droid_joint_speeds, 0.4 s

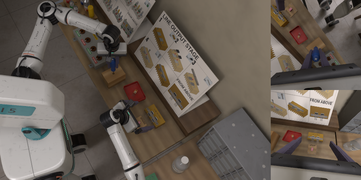R joints 75 17 -78 118 -140 98 79, 484 13 142, 63 13 -77, 21 -98 1, 128. L joints 105 62 -96 108 -80 95 -61, 427 300 160, 0 -1 -100, -95 30 0, 27. Torso joints 303. Base. Camera 258 -380 1415, 17 38 -91, 95 -32 4

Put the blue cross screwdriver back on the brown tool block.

[0.00, 0.00, 0.00, 0.00, 0.00, 0.00, 0.00, 0.00, -0.08, 0.01, -0.03, 0.02, -0.07, -0.08, 0.00, 1.00, 0.001, 0.000, 0.000, 0.000]
